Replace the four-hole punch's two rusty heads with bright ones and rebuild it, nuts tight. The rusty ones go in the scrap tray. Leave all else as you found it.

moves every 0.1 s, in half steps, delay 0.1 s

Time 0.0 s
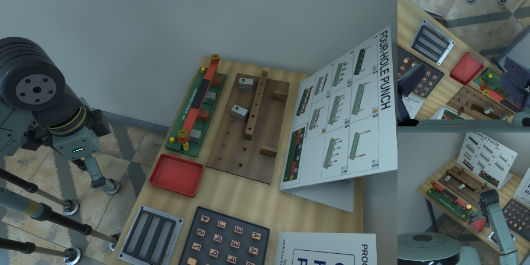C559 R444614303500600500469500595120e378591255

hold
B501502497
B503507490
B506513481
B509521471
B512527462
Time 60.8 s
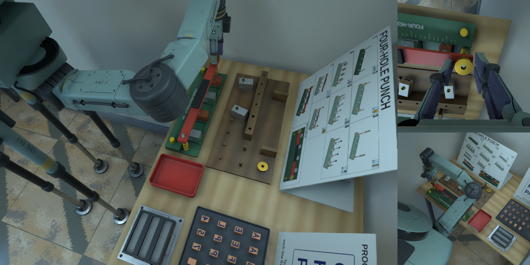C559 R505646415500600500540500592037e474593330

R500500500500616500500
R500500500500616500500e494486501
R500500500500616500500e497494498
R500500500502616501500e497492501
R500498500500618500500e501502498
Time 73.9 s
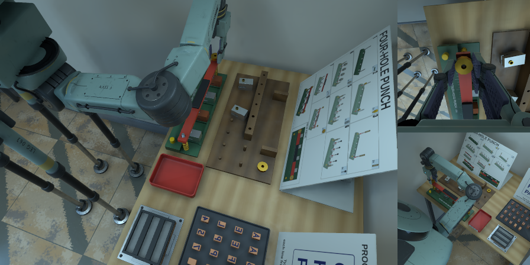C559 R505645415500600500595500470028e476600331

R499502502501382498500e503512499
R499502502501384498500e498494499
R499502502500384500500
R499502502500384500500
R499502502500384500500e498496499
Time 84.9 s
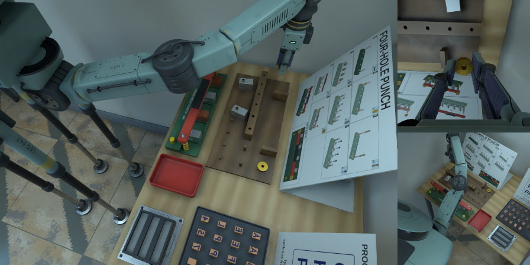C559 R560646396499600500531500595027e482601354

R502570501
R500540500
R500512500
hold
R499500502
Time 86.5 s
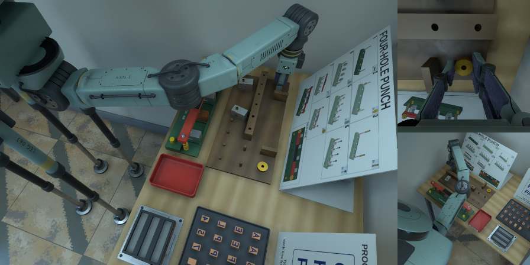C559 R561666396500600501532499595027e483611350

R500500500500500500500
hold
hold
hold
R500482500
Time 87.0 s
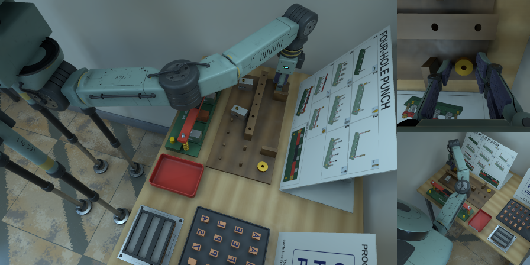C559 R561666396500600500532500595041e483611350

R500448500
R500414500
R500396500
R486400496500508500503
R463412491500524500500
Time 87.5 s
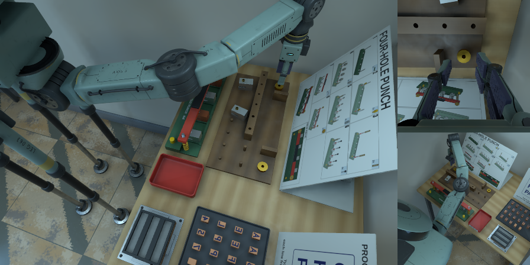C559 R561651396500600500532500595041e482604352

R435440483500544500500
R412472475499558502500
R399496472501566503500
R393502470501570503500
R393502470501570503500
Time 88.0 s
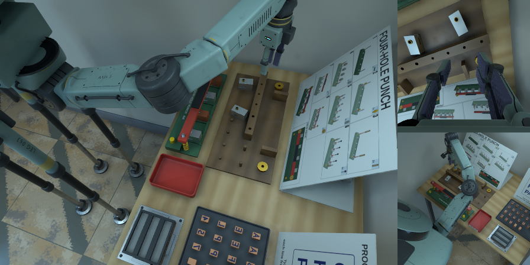C559 R543638391501600500567499575044e475595333

R393502470501572503500
R393502470502572504500
R393500470502570504500
R392500472501570503500
R394502473501570503500
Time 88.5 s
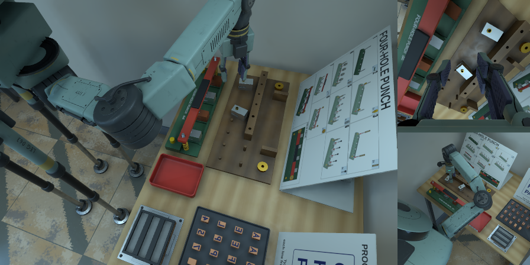C559 R512638382501600500599499514044e457588308

R405502475501564503500e441484451
R420502477501554503500e457508456
R448502486501536503500e475512472
R475502494e488508485
hold
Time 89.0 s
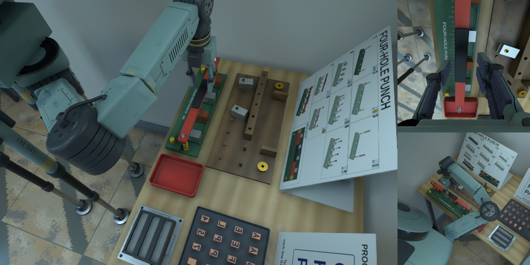C559 R493638376501600500595499470044e448587299

hold
hold
R500524500
R500546500
R500554500
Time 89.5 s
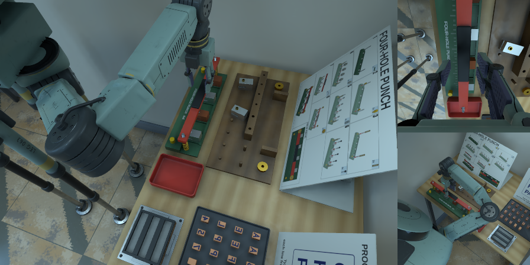C559 R492639376500600500595500468044e448588299

R500546500
R500528500
hold
R500500500
hold
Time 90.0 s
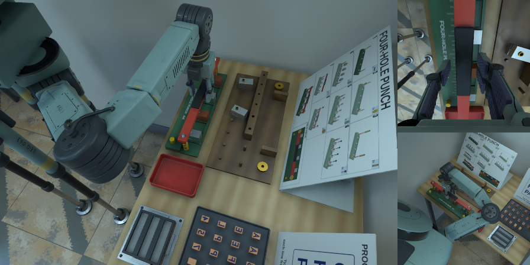C559 R492649376500600500595500468044e449592298

R500500500500500500464
hold
hold
hold
hold
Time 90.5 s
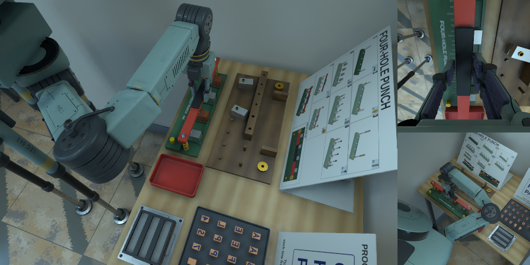C559 R492649376500600500595500468026e449592298

hold
hold
hold
R500498500
R500482500
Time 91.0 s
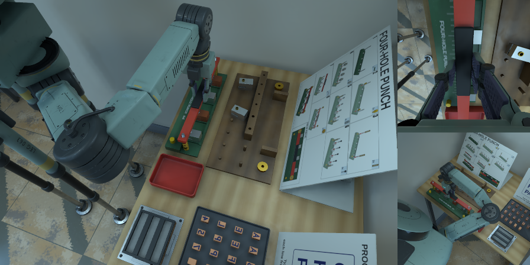C559 R492649376500600500595500468025e449592298

R503464499
R512452496
R527450491
R561464479501500498500
R584484473
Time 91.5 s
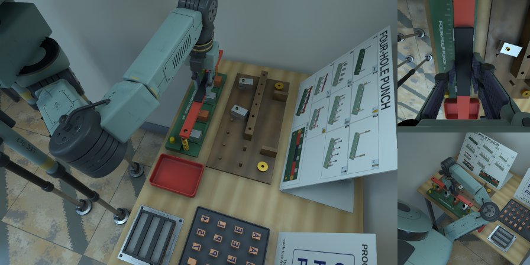C559 R496639375500600500595500468025e448589299

R597498467
R598500465
R598498465
R597498467
R600500466
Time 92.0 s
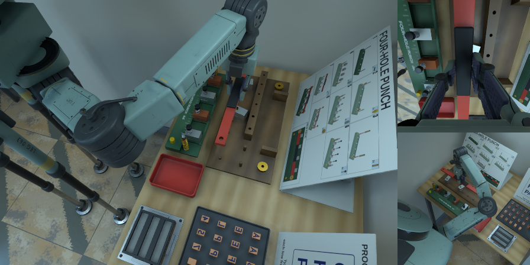C559 R524638366499600501595501468025e458592306

R600500466
R597502467
R591508468
R573536475
R548564483
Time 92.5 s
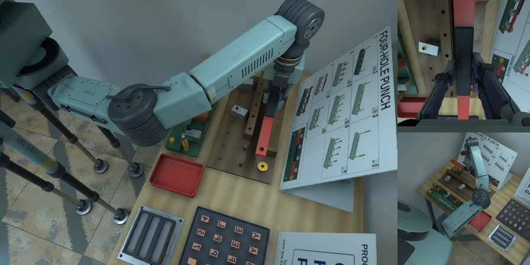C559 R546640358499600501595501468025e467595316

R523570493
R507558497
R500532500
hold
hold
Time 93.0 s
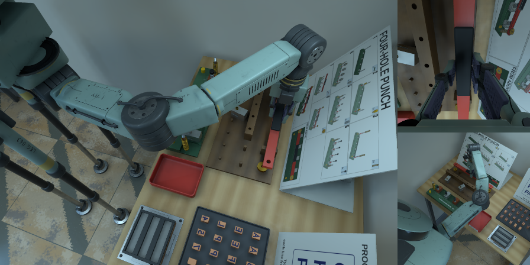C559 R551654357500600500595500468025e470602318

hold
hold
R500508500
R500516500
hold
R500502500
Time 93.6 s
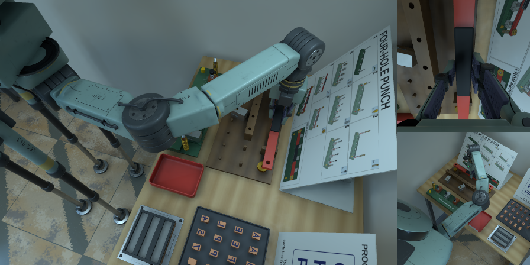C559 R551656357500600500595500468025e470603317

hold
hold
R500500500500500500516
hold
hold
hold
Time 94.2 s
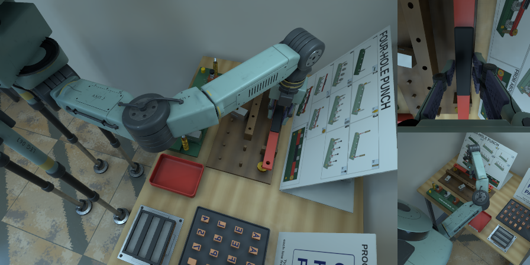C559 R551656357500600500595500468034e470603317

hold
hold
R498482499
R496450500
R473436504500500500488
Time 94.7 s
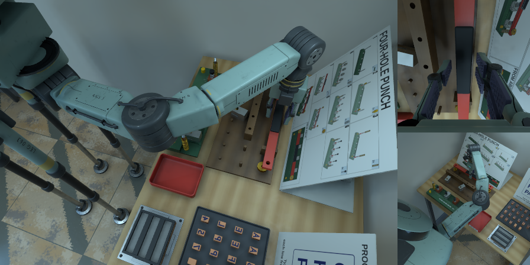C559 R551654357500600500595500468042e470603317

R439448511
R412474515
R399490517
R397498517
R394502518
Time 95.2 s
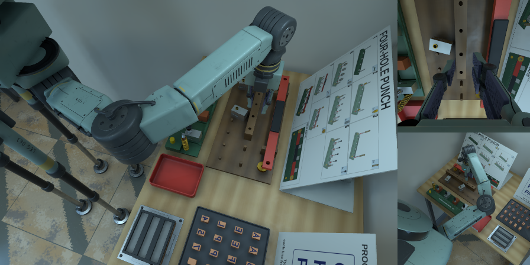C559 R529644360501600500595499468029e458595305

R391502519
R394500518
R396500519
R393500520
R404502517
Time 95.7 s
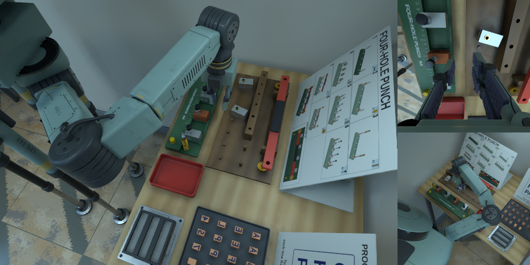C559 R503644364501600500595499468029e447593296

R423502513
R450500508
R476500504
R494500501
hold
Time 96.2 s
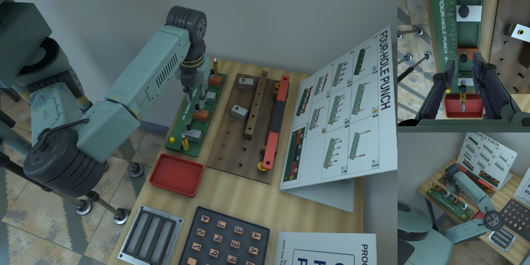C559 R489644367501600500595499468029e439591291

hold
R499518502
R499534502
R500540500
R500534500
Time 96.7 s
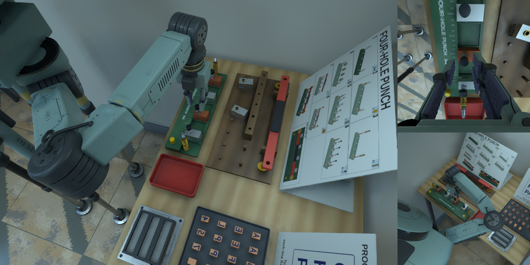C559 R489650367500600500595500468029e440594291

R500532500
R500528500
R500518500
hold
hold
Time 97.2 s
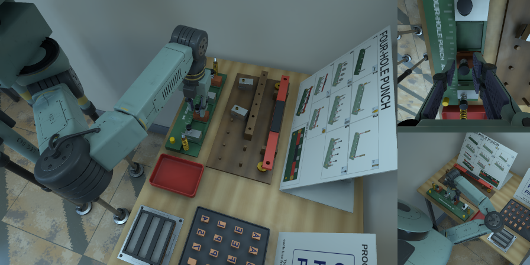C559 R489656367500600500595500468029e441596290

hold
R500500500500500500470
hold
hold
hold
hold
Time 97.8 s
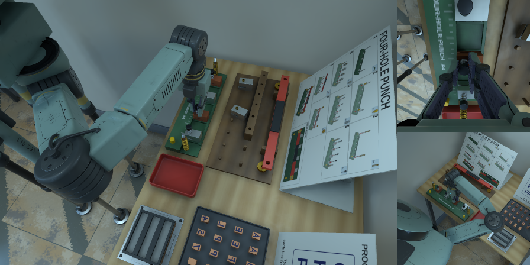C559 R489656367500600500595500468014e441596290

hold
hold
hold
R500490500
R500472500
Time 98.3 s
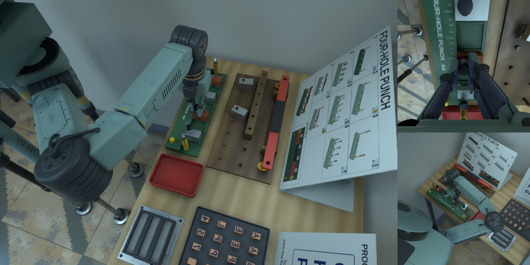C559 R489655367500600500595500468014e440596290

R503452499
R506438499
R524440489
R557452474
R584472461
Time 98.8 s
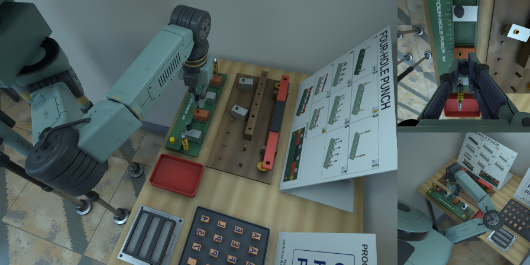C559 R492642365500600500595500468013e440591292

R594488456
R595498454
R598502453
R593508457
R587518460
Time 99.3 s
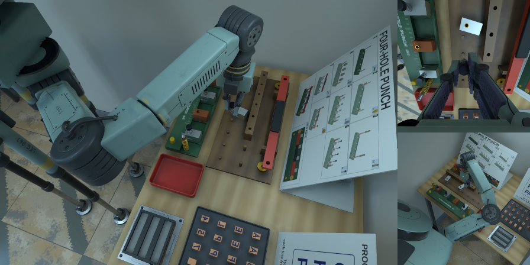C559 R518640354499600501595501468013e448593297

R564534470
R534548484
R513544494
R504524498498500499500
hold
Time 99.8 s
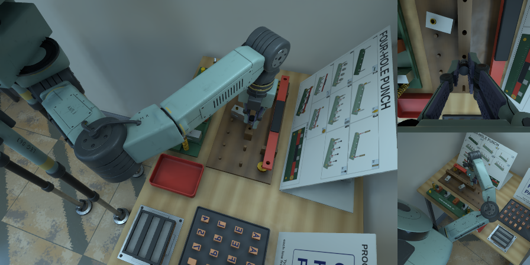C559 R529649349500600500595500468013e454598300

hold
R499508502
R499518502
R498524499
R498520499
